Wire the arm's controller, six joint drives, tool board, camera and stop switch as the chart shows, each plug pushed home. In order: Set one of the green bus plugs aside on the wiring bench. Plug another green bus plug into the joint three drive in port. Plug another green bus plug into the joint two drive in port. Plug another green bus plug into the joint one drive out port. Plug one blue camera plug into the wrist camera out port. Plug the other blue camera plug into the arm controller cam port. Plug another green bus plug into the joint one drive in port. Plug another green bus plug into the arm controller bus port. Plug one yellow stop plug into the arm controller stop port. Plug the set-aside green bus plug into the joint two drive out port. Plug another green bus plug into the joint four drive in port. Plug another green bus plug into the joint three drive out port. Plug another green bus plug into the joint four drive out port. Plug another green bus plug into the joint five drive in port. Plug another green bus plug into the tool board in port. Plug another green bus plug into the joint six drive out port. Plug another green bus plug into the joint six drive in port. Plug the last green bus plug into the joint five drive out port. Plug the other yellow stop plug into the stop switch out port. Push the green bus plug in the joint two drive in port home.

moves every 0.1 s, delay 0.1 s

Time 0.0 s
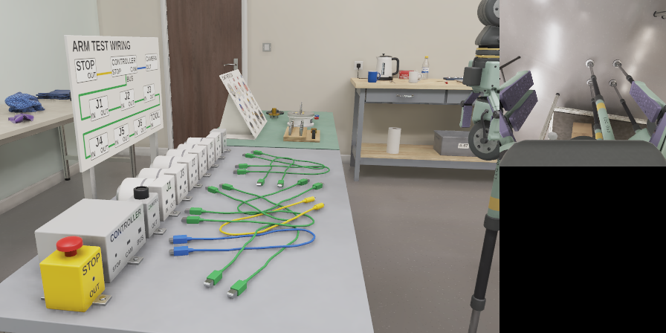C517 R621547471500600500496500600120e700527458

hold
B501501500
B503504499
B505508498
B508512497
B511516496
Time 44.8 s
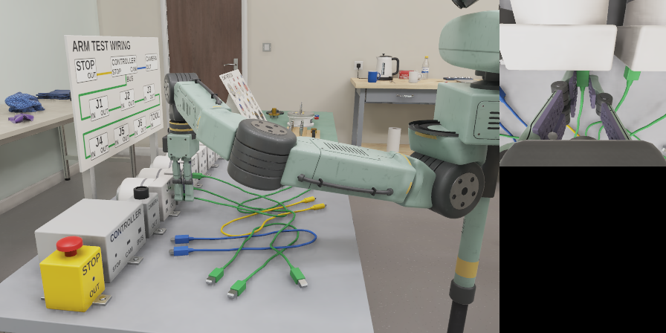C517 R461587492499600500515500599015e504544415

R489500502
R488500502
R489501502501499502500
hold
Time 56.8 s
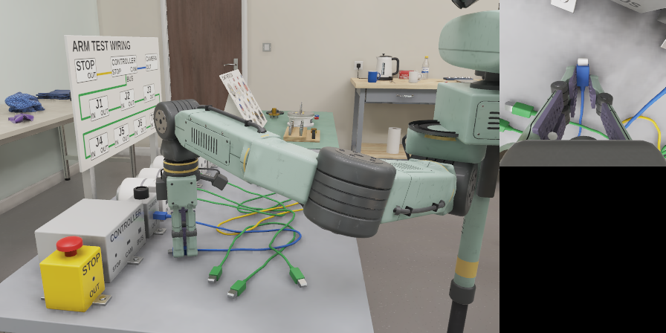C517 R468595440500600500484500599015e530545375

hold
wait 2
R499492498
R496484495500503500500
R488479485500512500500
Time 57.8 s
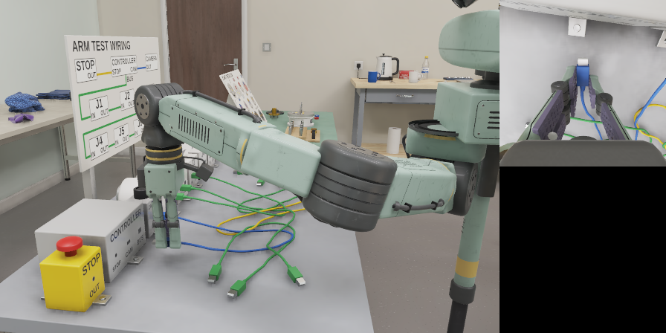C517 R461587432501600501507499600015e529543375

R484501499
R491501501
hold
hold
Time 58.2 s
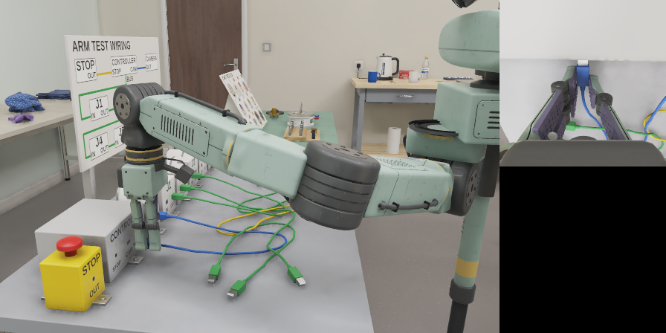C517 R454587430500600500514500599015e526544379

hold
R498500501500501500500
R495500501500501501500
R493500501
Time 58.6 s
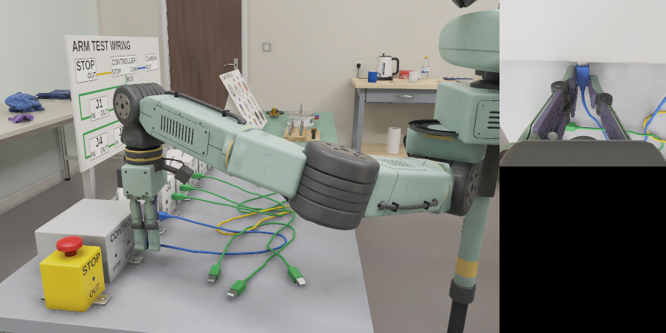C517 R454587430500600500514500599015e526544379

R493500501
R494500502
R494500502
R493500501
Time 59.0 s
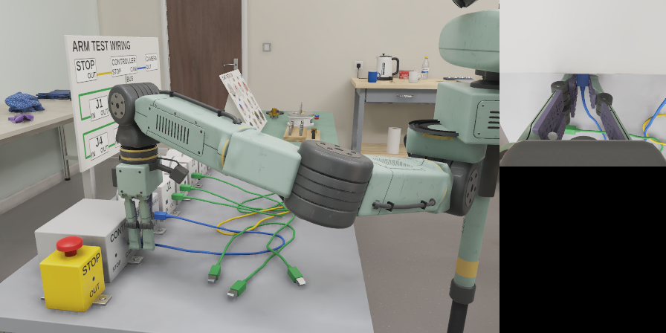C517 R451587431499600500515500599015e524544380

R491501501
R490501502
R489501502
R492501502
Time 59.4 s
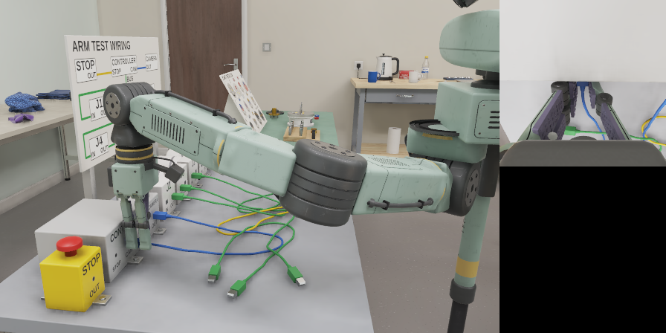C517 R449587431500600500515500599015e522544382

hold
R495501501
R498501500e505497496
R499501500
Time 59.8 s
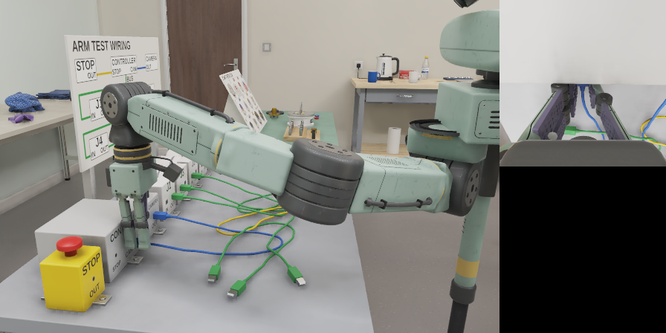C517 R449587431501600499515501599015e522544382

R500501500
hold
hold
R497500501500500499500
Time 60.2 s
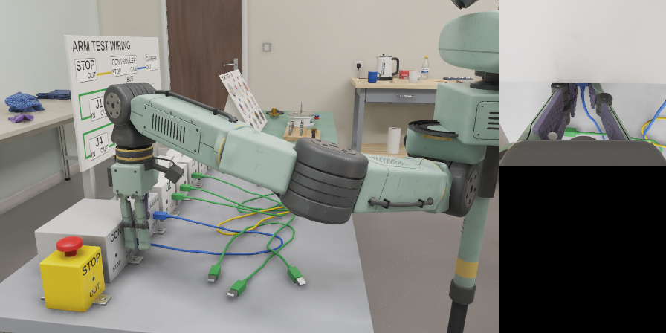C517 R449587431499600500515501599015e523543381

R494500501500499498500
R492500502
R491501502
hold
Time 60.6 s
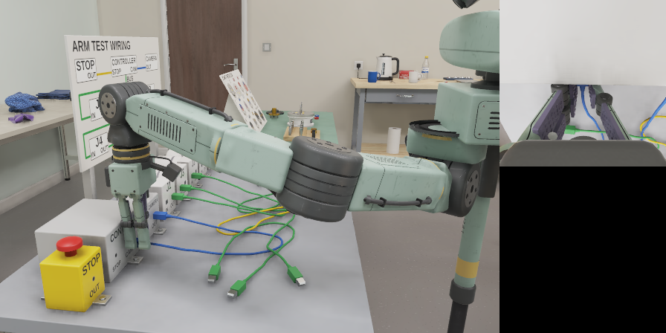C517 R449587431503600499514500599015e522543383

hold
hold
R492501501
R495501501
R498501501
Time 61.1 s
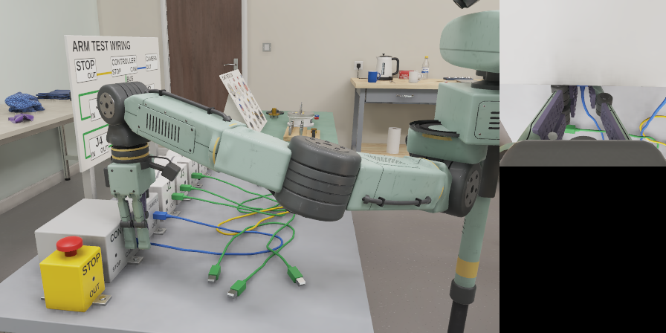C517 R449587431503600499514500599015e521543384

R499501500
R500501500
hold
hold
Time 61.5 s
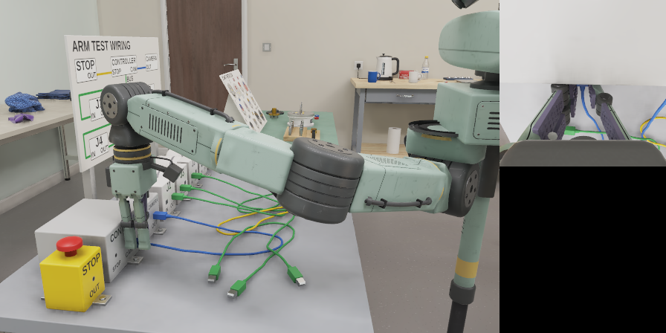C517 R449587431501600499514500599015e522544382

R500500500500500500515
hold
hold
hold
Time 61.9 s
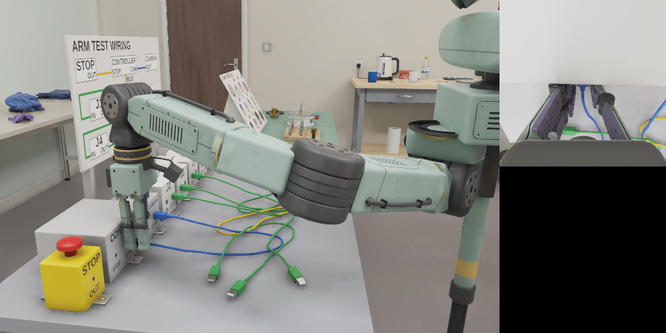C517 R449587431501600499514500599023e522544382

R501499500
R504491500
R509483499
R522477496500495500500e514486490
